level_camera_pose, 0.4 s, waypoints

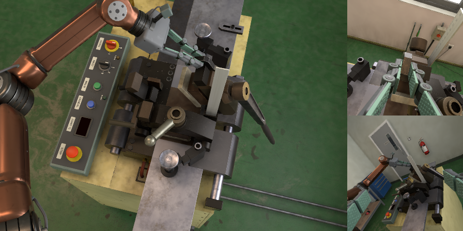R 222 725 -156, -19 7 98, 94 30 16, 138. L 61 888 512, 79 59 -18, -23 1 -97, 16. Camera 2067, 0 93 36, 100 0 0
R555681211481507598594530516138 L515722378579559482477501403016

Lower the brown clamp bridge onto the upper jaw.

R555681212482507598594530515138 L494738383565574484477500403000
